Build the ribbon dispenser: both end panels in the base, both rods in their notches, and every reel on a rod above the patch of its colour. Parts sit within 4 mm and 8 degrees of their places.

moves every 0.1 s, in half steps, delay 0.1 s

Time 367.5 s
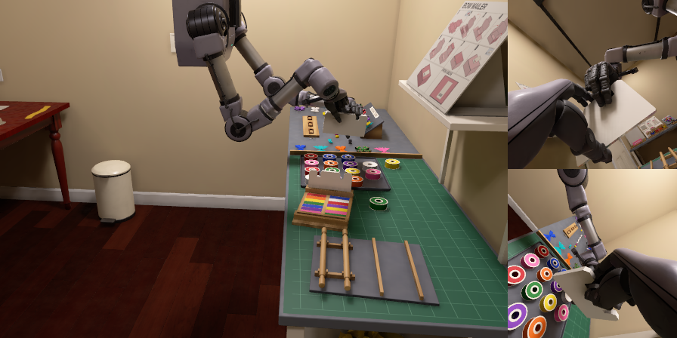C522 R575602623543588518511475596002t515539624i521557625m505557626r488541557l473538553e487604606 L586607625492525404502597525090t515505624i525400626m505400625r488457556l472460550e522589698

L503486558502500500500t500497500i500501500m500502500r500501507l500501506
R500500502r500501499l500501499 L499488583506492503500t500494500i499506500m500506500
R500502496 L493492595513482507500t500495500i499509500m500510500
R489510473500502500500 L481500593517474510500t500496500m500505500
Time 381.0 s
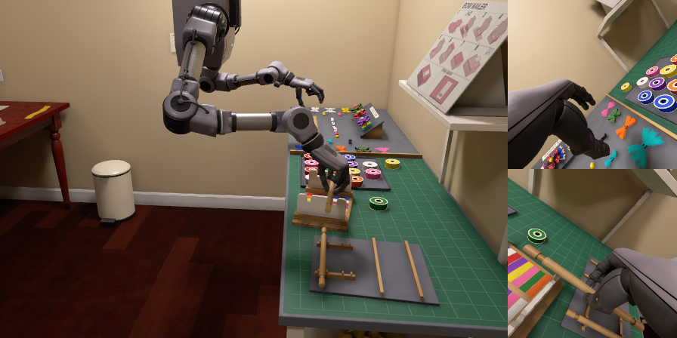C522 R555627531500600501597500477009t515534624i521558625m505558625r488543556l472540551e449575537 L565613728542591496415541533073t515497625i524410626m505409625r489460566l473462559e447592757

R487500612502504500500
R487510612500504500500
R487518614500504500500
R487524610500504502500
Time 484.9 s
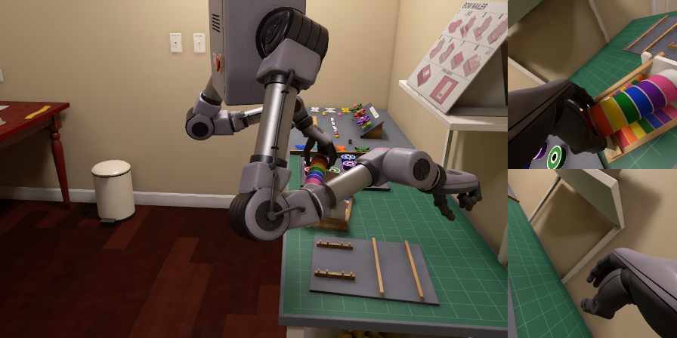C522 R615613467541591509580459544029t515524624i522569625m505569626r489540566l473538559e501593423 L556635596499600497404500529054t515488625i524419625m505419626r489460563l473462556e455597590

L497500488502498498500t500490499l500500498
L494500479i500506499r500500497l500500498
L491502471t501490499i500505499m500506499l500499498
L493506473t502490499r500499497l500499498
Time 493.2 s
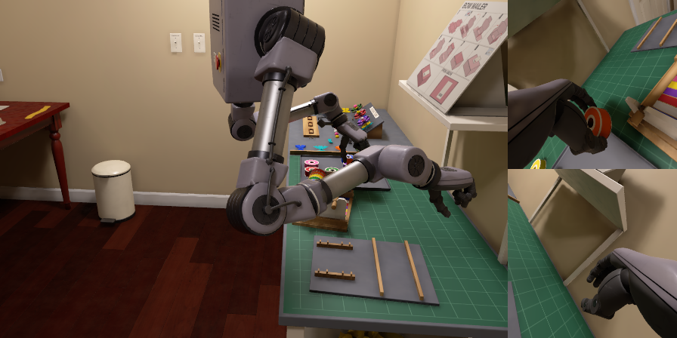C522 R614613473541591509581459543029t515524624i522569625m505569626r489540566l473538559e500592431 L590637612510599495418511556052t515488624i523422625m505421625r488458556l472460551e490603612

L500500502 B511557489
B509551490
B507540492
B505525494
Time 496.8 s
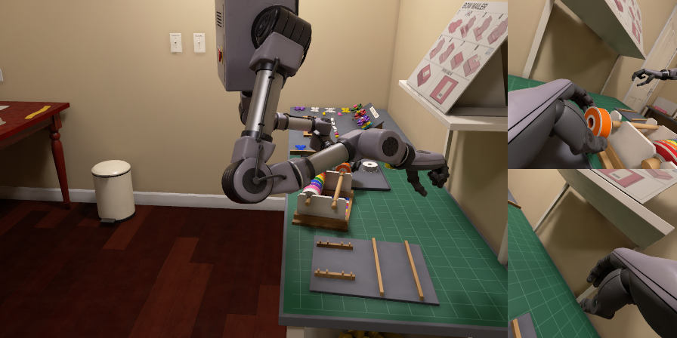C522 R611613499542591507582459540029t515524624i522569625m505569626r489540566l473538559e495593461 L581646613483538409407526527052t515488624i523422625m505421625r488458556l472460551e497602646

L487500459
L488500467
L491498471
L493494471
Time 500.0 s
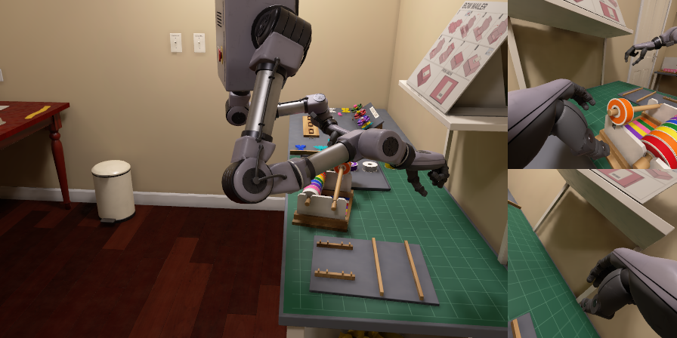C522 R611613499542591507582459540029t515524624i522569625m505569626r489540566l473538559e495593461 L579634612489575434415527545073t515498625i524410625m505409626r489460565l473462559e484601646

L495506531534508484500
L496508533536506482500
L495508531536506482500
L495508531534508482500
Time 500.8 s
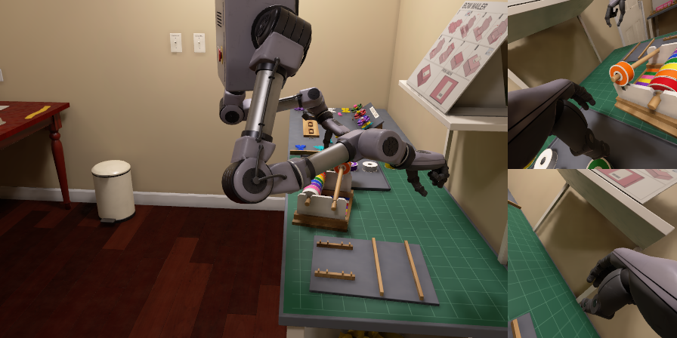C522 R611613499542591507582459540029t515524624i522569625m505569626r489540566l473538559e495593461 L577638627506598479426518565073t515498625i524410625m505409626r489460566l473462559e479599646

L495510531534508484500
L495510531534508484500
L494510533536508482500
L494512531536506482500
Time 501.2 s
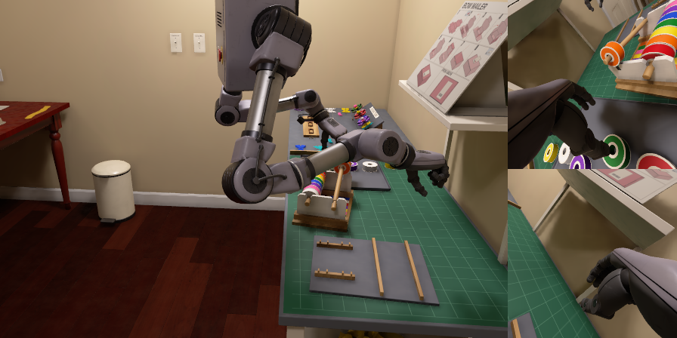C522 R611613499542591507582459540029t515524624i522569625m505569626r489540566l473538559e495593461 L577640635518598503432510573073t515498625i524410625m505409626r489460566l473462559e475600642

L493522529534506484500
L495534527531506486500
L496546519519504492500
L499548506507502495500
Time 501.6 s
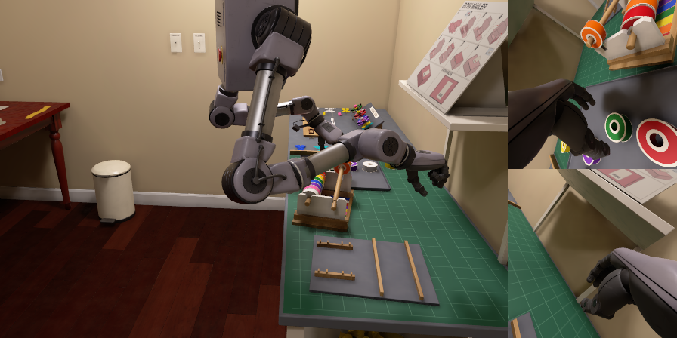C522 R611613499542591507582459540029t515524624i522569625m505569626r489540566l473538559e495593461 L576645642529593524436500577073t515498625i524410625m505409626r489460566l473462559e470600636

L500534500
hold
hold
hold
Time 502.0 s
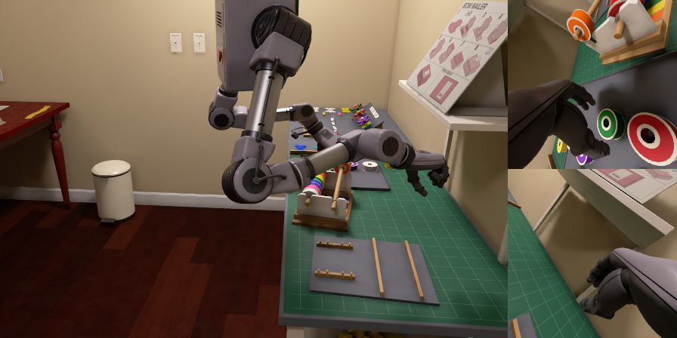C522 R611613499542591507582459540029t515524624i522569625m505569626r489540566l473538559e495593461 L576651642531592525437500577073t515498625i524410625m505409626r489460566l473462559e470601633

L502520500
L502540500t500499500i500502500m500501500
L502548500t500495500i499505500m500505500
L502542500500498502500t500492500i499509500m500508500
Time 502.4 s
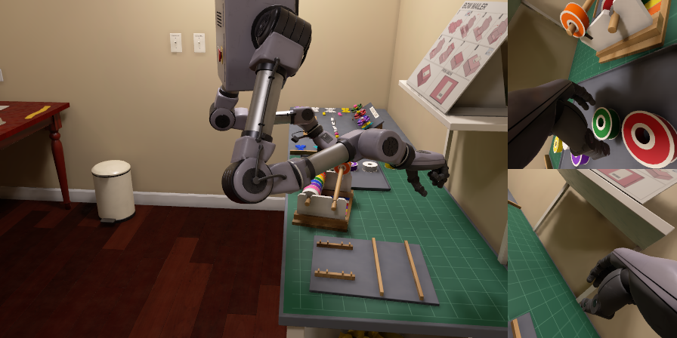C522 R611613499542591507582459540029t515524624i522569625m505569626r489540566l473538559e495593461 L576656642530592525436500577072t515497625i524411625m505410626r489460566l473462559e471601632

L500526500t500490500i499510500m500510500
L500510500500500500500t500489500i499511500m500511500
Lt500491500i500505500m500505500
Lt500499500i500501500m500501499
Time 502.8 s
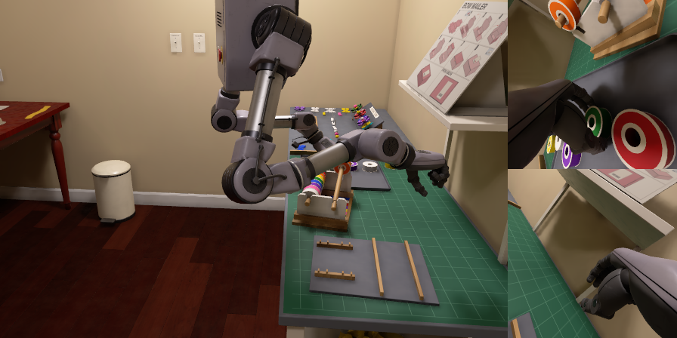C522 R611613499542591507582459540029t515524624i522569625m505569626r489540566l473538559e495593461 L576661642530592525436500577054t515489625i523421626m505421626r489460566l473462559e472602630

Lt501493500i500502500m500503499r500500499l500500499
Lt501488498i500506499m500506498r500500497l500500497
L500494500t502485498i499507499m500507498
L500470500t502485498i499509499m500508498r500500497l500500498
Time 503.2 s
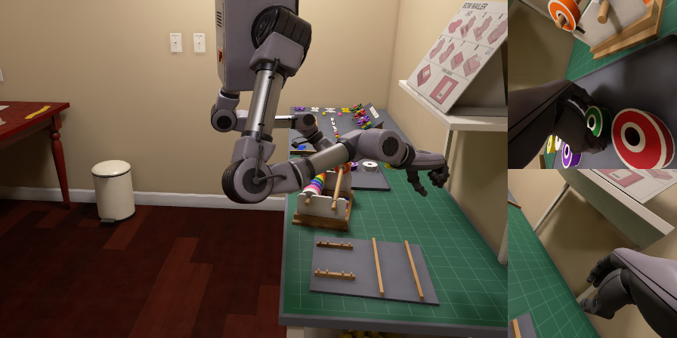C522 R611613499542591507582459540029t515524624i522569625m505569626r489540566l473538559e495593461 L576661642530592525436500577053t515488624i523421625m505421625r489460564l473462557e472602630

L500444498498500500500r500500497l500500498
L503424488493498505500t501485498m500508499l500500498
L505418475483496508500r500500497l500500498
L510432463473494513500
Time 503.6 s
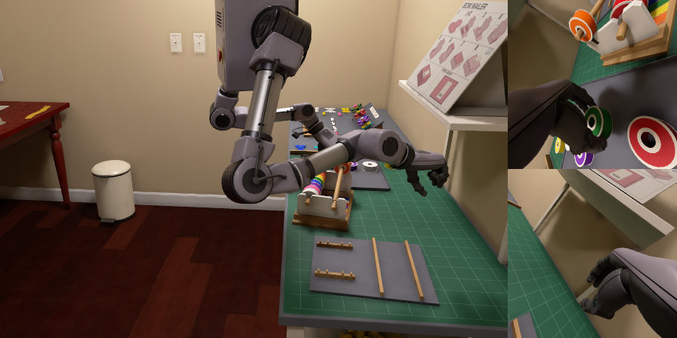C522 R611613499542591507582459540029t515524624i522569625m505569626r489540566l473538559e495593461 L576649640528593522435501576052t515488624i523421625m505421625r489460561l473462555e471601632

L511456454468494516500r500499497l500499498
L511472452466492516500
L511476452466492516500
L509480459466492516500r500499499l500499498
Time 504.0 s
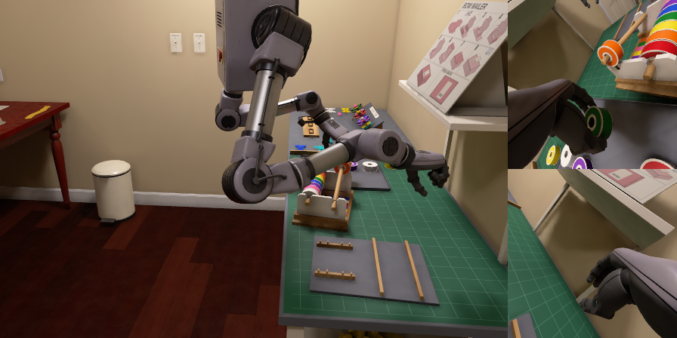C522 R611613499542591507582459540029t515524624i522569625m505569626r489540566l473538559e495593461 L578641632519598505432509572052t515488624i523421625m505422625r488459558l473462553e476602634

L510482461466494518500
L508482465464492518500
L506484469464492516500r500499499l500499500
L505486475466492516500
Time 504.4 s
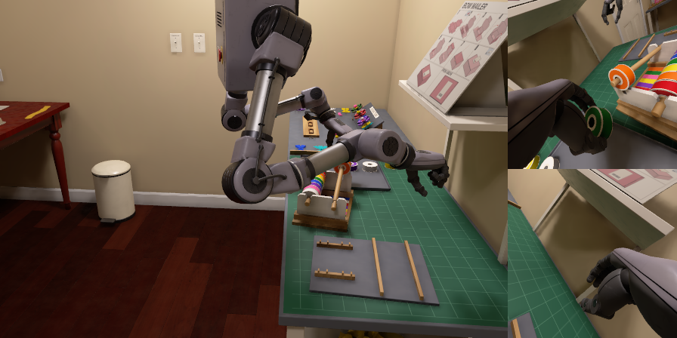C522 R611613499542591507582459540029t515524624i522569625m505569626r489540566l473538559e495593461 L579636622505597478425518564052t515488624i523421625m505422625r488458557l472461551e481603636

L505488475466492516500
L508490479464492516500
L506492483466492516500
L505494487466492516500
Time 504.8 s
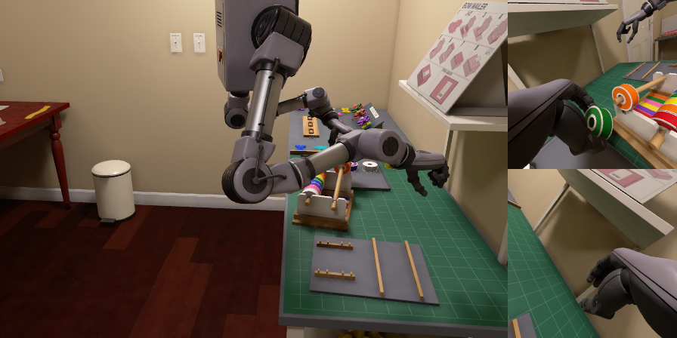C522 R611613499542591507582459540029t515524624i522569625m505569626r489540566l473538559e495593461 L580634616497591458420523556052t515488624i523421625m505422625r488457556l472460551e483602641

L503496488466494516500
L503498492466494516500
L503498494466492516500
L502500496466492516500
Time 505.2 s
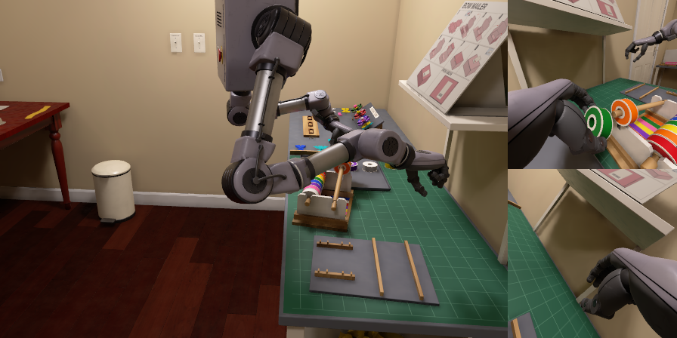C522 R611613499542591507582459540029t515524624i522569625m505569626r489540566l473538559e495593461 L581632613489575434414526544052t515488624i523421625m505422625r488457556l472460551e486601646

L502502496468492516500
L502500496473494513500
L502500498481496508500
L502500498491498505500
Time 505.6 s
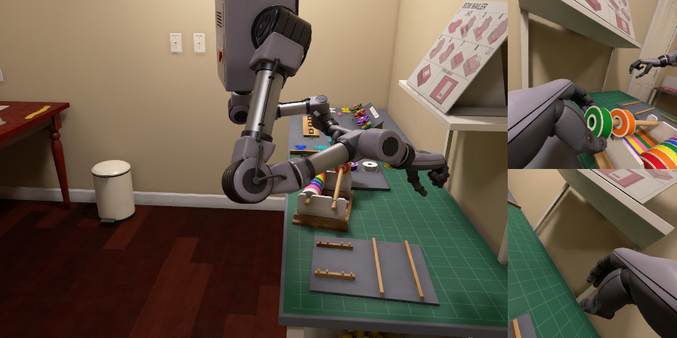C522 R611613499542591507582459540029t515524624i522569625m505569626r489540566l473538559e495593461 L581632611486558420410525534052t515488624i523421625m505422625r488457556l472460551e487600648

L500500500
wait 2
L500500500
hold
L500500498
hold
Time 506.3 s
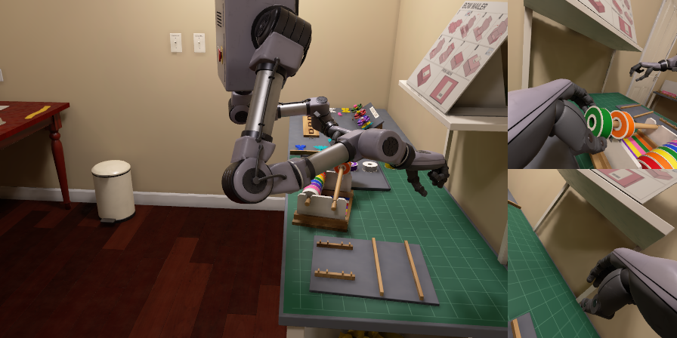C522 R611613499542591507582459540029t515524624i522569625m505569626r489540566l473538559e495593461 L581632611485556418409525533052t515488624i523421625m505422625r488457556l472460551e487600649

hold
hold
L496506480498500500500
L492510463496500500500
L489510457
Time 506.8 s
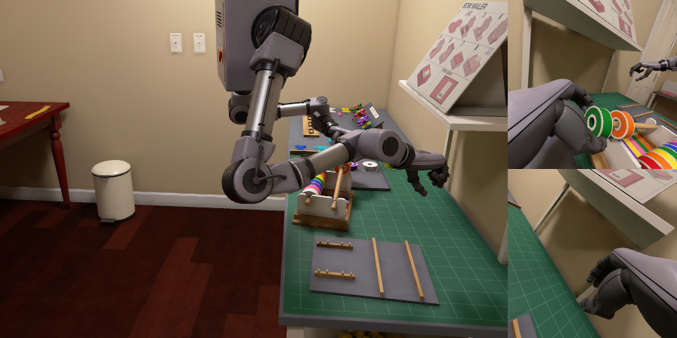C522 R611613499542591507582459540029t515524624i522569625m505569626r489540566l473538559e495593461 L581632610485556418409525533052t515488624i523421625m505422625r488457556l472460551e487600647

L492508467
L493506475
L493504475
L493496473502500500500
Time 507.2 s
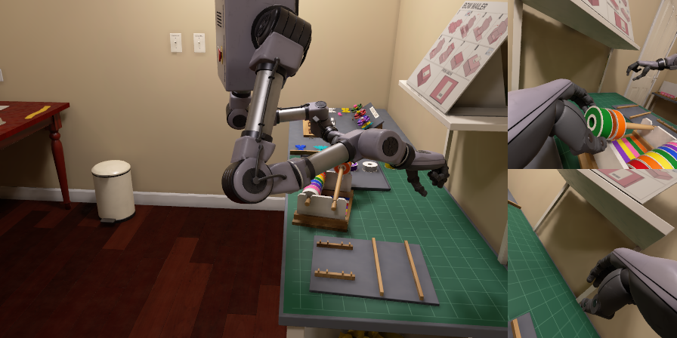C522 R611613499542591507582459540029t515524624i522569625m505569626r489540566l473538559e495593461 L579634603485554417409525533052t515488624i523421625m505422625r488457556l472460551e485603640

L493490477506500497500
L494494479
L494502479
L494508481498500500500
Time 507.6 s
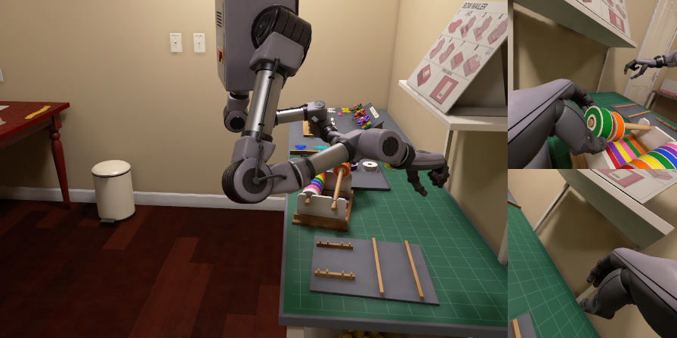C522 R611613499542591507582459540029t515524624i522569625m505569626r489540566l473538559e495593461 L577633598486557419409525533052t515488624i523421625m505422625r488457556l472460551e483604634

L496510486496500502500
L497508492
hold
hold
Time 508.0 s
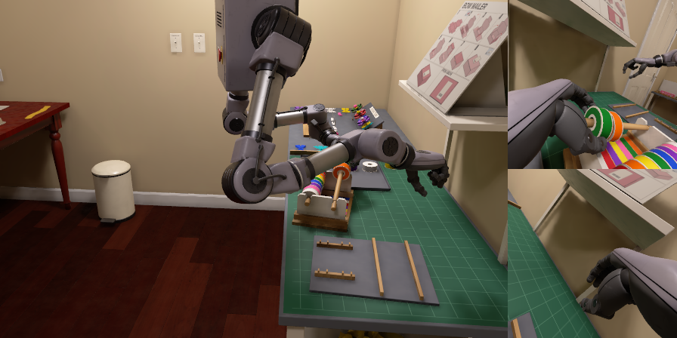C522 R611613499542591507582459540029t515524624i522569625m505569626r489540566l473538559e495593461 L576634594486555418409525533052t515488624i523421625m505422625r488457556l472460551e483605631

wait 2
L500502500t501488499i500506499m500505499
Lt500496500i500502500m500502500
Lt500501500i500499500m500499500
hold
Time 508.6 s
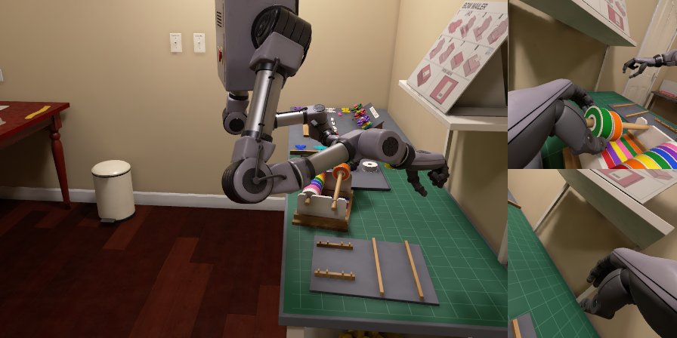C522 R611613499542591507582459540029t515524624i522569625m505569626r489540566l473538559e495593461 L576635594485555418409525533053t514489624i523421625m505421626r488457556l472460551e483605630

Li500499500m500499500
L503500506t500501500i500499500m500499500
L509496529t500503500i500497500m500497500
L515490557502502498500t501506500i501493500m500492500r500501503l500501502
L509490576511504493500t501508500i501490500m500490500r500501505l500502505
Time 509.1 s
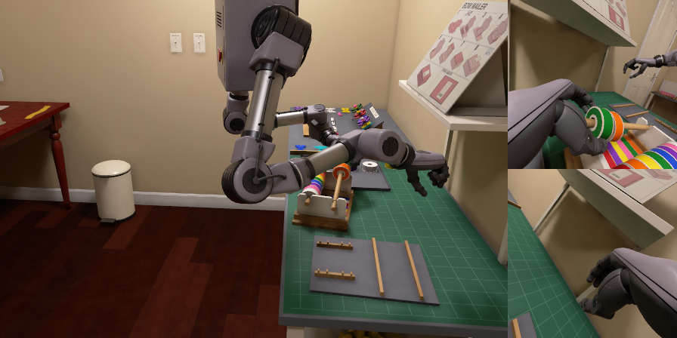C522 R611613499542591507582459540029t515524624i522569625m505569626r489540566l473538559e495593461 L577635596485555418409525533058t514491624i524419625m505419626r488457556l472460551e483604633

L497496579523504489500t500505500r500501505l501502506
L486502568530506484500t500502500r500501505l500501505
L481504559534508482500r500501505
L478504553536508482500t500499500r500501504l500500502
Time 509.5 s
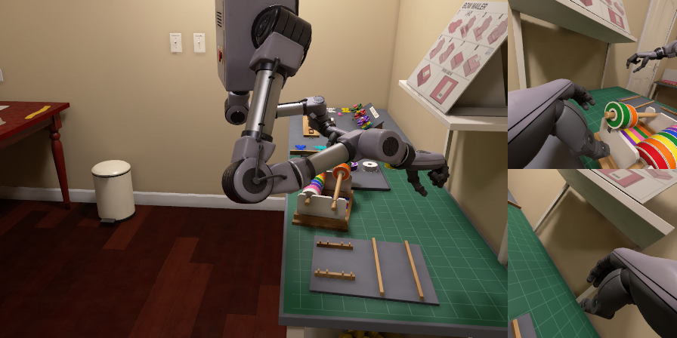C522 R611613499542591507582459540029t515524624i522569625m505569626r489540566l473538559e495593461 L577634612487567427412527539074t515498624i525409625m505409626r488459562l473462557e483599648

L478506553536508484500
L476508553536508484500
L478506553534508484500
L478506553534508482500
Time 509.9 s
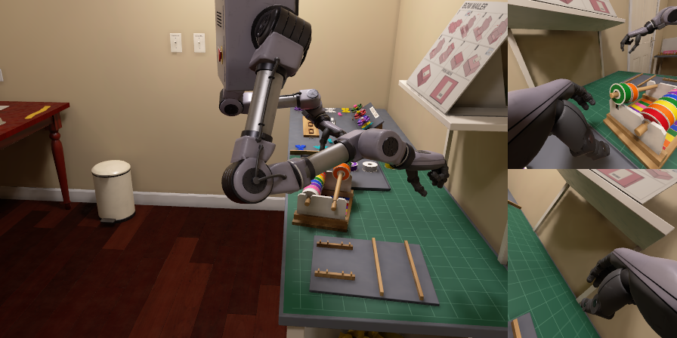C522 R611613499542591507582459540029t515524624i522569625m505569626r489540566l473538559e495593461 L573636624493584447418526551073t515497624i525409625m505409626r489460565l473462559e477593658

L478508555536508482500
L476508553536506482500
L476508551534506482500
L476508553536508482500
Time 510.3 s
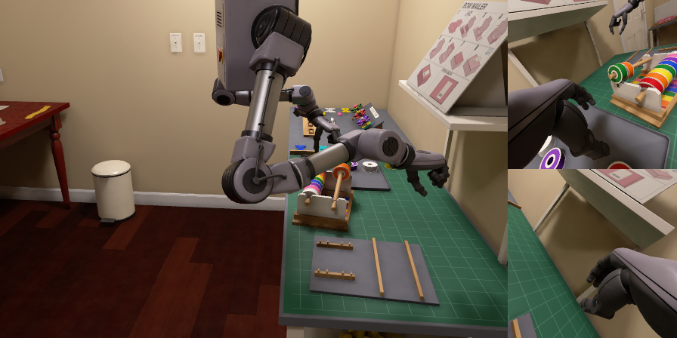C522 R611613499542591507582459540029t515524624i522569625m505569626r489540566l473538559e495593461 L569638636502595470424521561073t515497624i525409625m505409626r489460565l473462559e470585666

L478510553536508484500
L478510551534508484500
L478510551534508484500
L476510553536508482500
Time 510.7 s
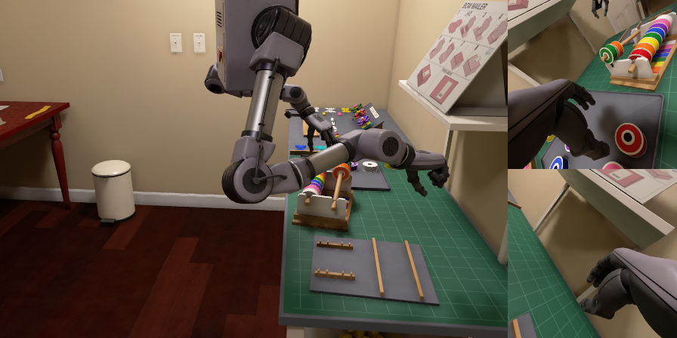C522 R611613499542591507582459540029t515524624i522569625m505569626r489540566l473538559e495593461 L565639646512599491429515569073t515497624i525409625m505409626r489460565l473462559e464575673

L476512553536506482500
L478522551532506484500
L479534547531506486500
L487544528519504490500
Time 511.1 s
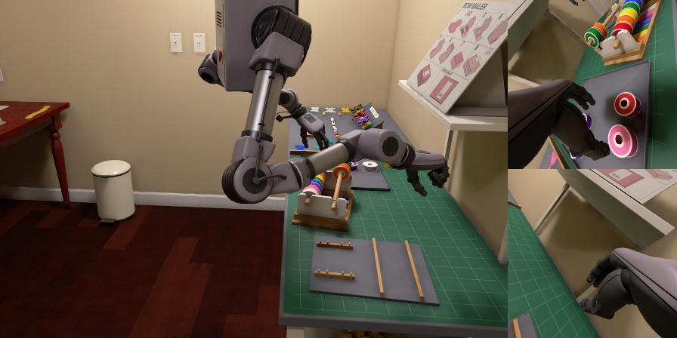C522 R611613499542591507582459540029t515524624i522569625m505569626r489540566l473538559e495593461 L560642660526595517435504576073t515497624i525409625m505409626r489460565l473462559e458567677

L493550511
L500534500
hold
hold
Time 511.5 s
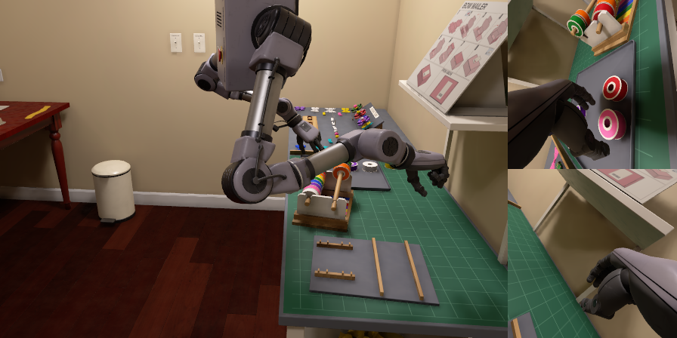C522 R611613499542591507582459540029t515524624i522569625m505569626r489540566l473538559e495593461 L558651663531592524436501577073t515497624i525409625m505409626r489460565l473462559e456573669

hold
L502520500
L502542500502500502500t500497500i500502500m500501500
L502550498t500494500i499505500m500505500
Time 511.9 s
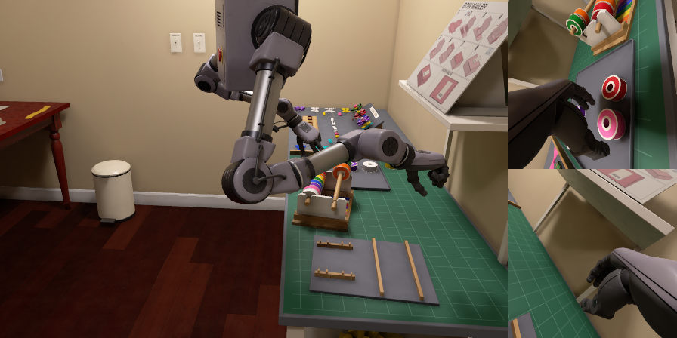C522 R611613499542591507582459540029t515524624i522569625m505569626r489540566l473538559e495593461 L558652664530592525436501577073t515497624i525409625m505409626r489460565l473462559e456575668

L500544498t500491500i499508500m500508500
L498526500t500490500i499510500m500510500
L500508500t500489500i499511500m500511500
Lt500498500i500501500m500501499
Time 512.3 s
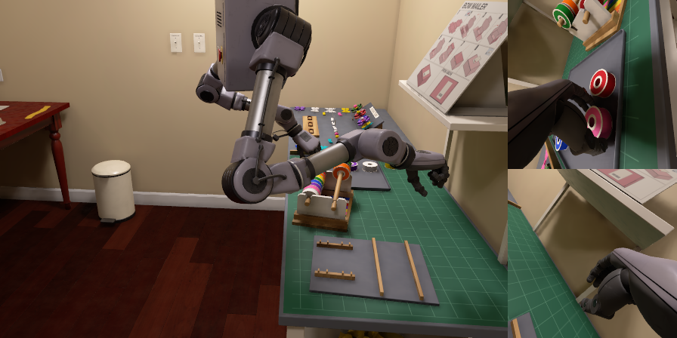C522 R611613499542591507582459540029t515524624i522569625m505569626r489540566l473538559e495593461 L559661663530592525436500577057t515489624i524417625m505417626r489460565l473462559e457582660

Lt501493500i500501500m500501499r500500499l500500499
Lt501487499i500503500m500503499r500500497l500500497
Lt501486499i500506500m500506499
Lt501486498i499509499m500508499r500500497l500500498
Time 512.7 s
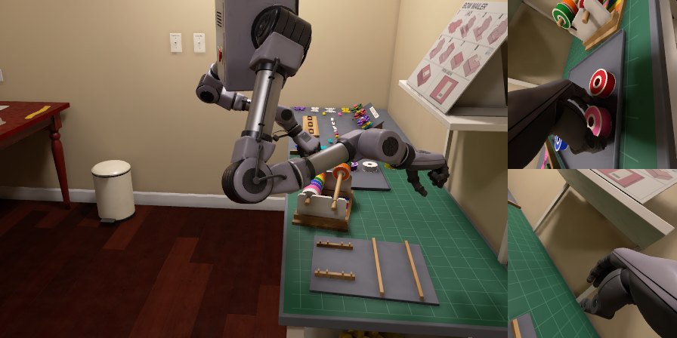C522 R611613499542591507582459540029t515524624i522569625m505569626r489540566l473538559e495593461 L559661663530592525436499577053t515486624i524418626m505418625r489460564l473462558e458582660

Lt501486498m500509498r500500497l500500498
L500500502l500500498
Lr500500497l500500498
hold
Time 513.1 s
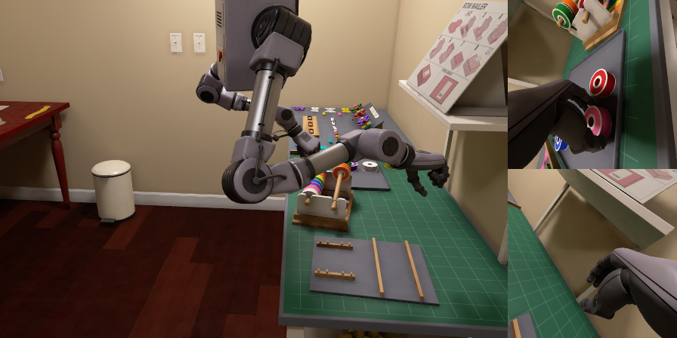C522 R611613499542591507582459540029t515524624i522569625m505569626r489540566l473538559e495593461 L559661663530592525436499577052t515486624i524419625m505419625r489460560l473462555e458582660

Lt501485498m500507499r500499497l500499498
hold
hold
L498470500r500499499l500499498
L500440498498500500500
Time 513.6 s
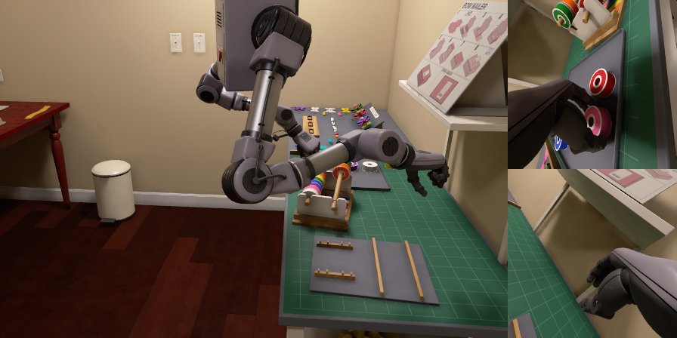C522 R611613499542591507582459540029t515524624i522569625m505569626r489540566l473538559e495593461 L559661664530592525436499577052t515486624i524419625m505419625r488459557l473461553e458582660

L508420483492498503500
L519420460485496508500
L533438434475496513500
L539460419467494514500
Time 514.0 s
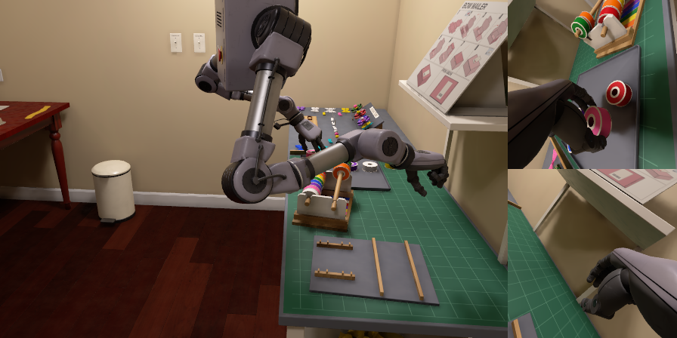C522 R611613499542591507582459540029t515524624i522569625m505569626r489540566l473538559e495593461 L560647660527594521435502576052t515486624i524419625m505419625r488458556l472460551e457574670

L541472415466492516500
L539476417466492516500
L537478423466494516500
L534480430464494516500
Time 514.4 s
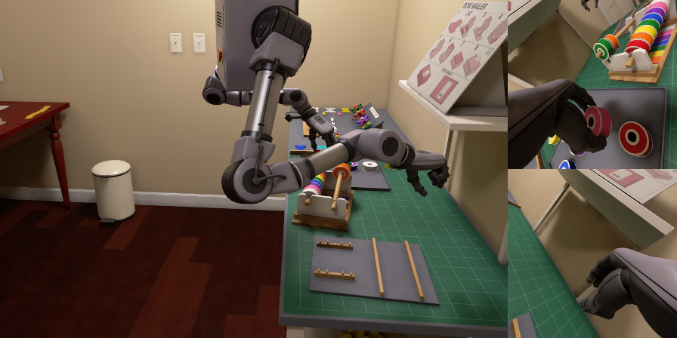C522 R611613499542591507582459540029t515524624i522569625m505569626r489540566l473538559e495593461 L567640642516599500431511571052t515486624i524419625m505419625r488458556l472460551e464586661

L533480436464492518500
L528484444466492518500
L525486451466492516500
L523488455466492516500
